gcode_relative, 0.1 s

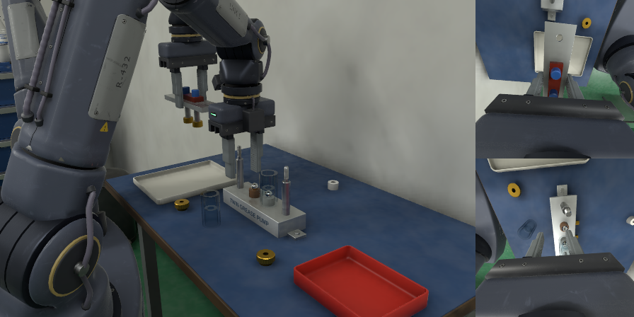R 386 23 92, -1 0 -100, 98 22 -1, 44. L 345 221 183, 0 0 -100, -98 -22 0, 43. Base. Camera 130 -674 367, 31 89 -33, 94 -34 -3

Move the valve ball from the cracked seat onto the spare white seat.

T1 G91 G1 X6.9 Y1.2 Z-7.9
T2 G91 G1 X0.0 Y0.0 Z0.0 A0.0 B0.0 C0.0 S25.1
